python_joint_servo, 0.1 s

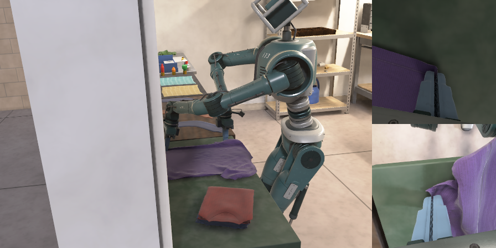R joints 82 27 -121 120 65 -65 -99, 297 -88 815, 0 0 -100, -33 94 0, 1. L joints 68 0 -88 49 58 -70 68, 587 6 816, 25 5 -97, 23 -97 1, 3. Torso joints 435. Base. Camera 314 1706 1555, 9 -94 -34, -100 -8 -5
right.servo_j([1.428, 0.471, -2.113, 2.090, 1.130, -1.127, -1.727])
right.gripper.move(0.001)
left.servo_j([1.181, -0.001, -1.544, 0.851, 1.014, -1.223, 1.186])
left.gripper.move(0.003)
torso.move(0.435)
base.move(0.000, 0.000, 0.000)

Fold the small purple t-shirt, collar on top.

right.servo_j([1.450, 0.505, -2.139, 2.097, 1.132, -1.103, -1.840])
right.gripper.move(0.000)
left.servo_j([1.177, -0.005, -1.544, 0.843, 1.016, -1.218, 1.182])
left.gripper.move(0.000)
